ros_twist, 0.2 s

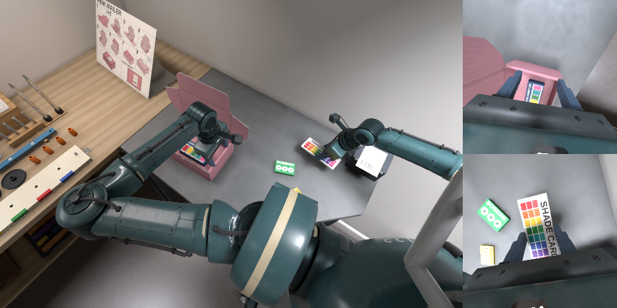R 488 150 891, 10 33 -94, 96 -28 0, 55. L 264 456 961, 14 -9 -99, -99 6 -14, 70. Base. Camera -36 239 1594, 44 24 -87, 49 -87 0

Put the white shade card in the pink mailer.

right_twist: {linear: {x: -0.029, y: -0.089, z: 0.135}, angular: {x: 0.00, y: 0.00, z: 0.00}}
right_gripper: {position: 0.053}
left_twist: {linear: {x: 0.000, y: 0.000, z: 0.000}, angular: {x: 0.00, y: 0.00, z: 0.00}}
left_gripper: {position: 0.070}
cmd_vel: {linear: {x: 0.000, y: 0.000}, angular: {z: 0.00}}
